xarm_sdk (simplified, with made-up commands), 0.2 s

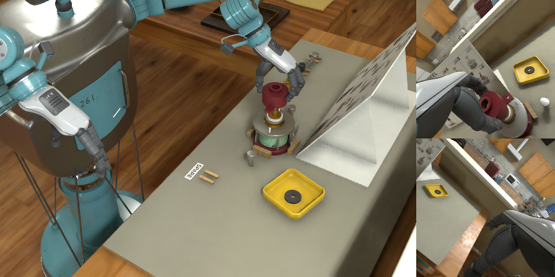R 433 -305 315, 0 0 -100, 100 0 0, 96, tips 15 -12 123, 21 106 124, 4 106 125. L 570 195 178, -1 0 -100, -98 -21 1, 58, tips 15 -5 124, 24 -78 125, 7 -79 125. Base. Camera 993 -702 944, -42 60 -68, 83 55 -3
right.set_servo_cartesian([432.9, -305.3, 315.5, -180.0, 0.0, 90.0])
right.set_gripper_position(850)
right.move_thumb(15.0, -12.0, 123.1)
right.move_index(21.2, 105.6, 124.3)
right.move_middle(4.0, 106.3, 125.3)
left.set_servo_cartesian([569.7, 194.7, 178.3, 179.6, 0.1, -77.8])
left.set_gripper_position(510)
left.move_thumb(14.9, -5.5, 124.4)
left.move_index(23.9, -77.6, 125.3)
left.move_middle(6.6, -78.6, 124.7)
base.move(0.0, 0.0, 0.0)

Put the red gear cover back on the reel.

right.set_servo_cartesian([432.8, -305.3, 315.6, -180.0, 0.0, 90.0])
left.set_servo_cartesian([569.0, 194.0, 149.3, 179.7, 0.1, -77.7])
left.set_gripper_position(380)
left.move_thumb(15.9, -19.9, 123.5)
left.move_index(22.9, -68.6, 123.7)
left.move_middle(6.6, -73.7, 123.8)
base.move(-0.1, 0.2, 0.0)
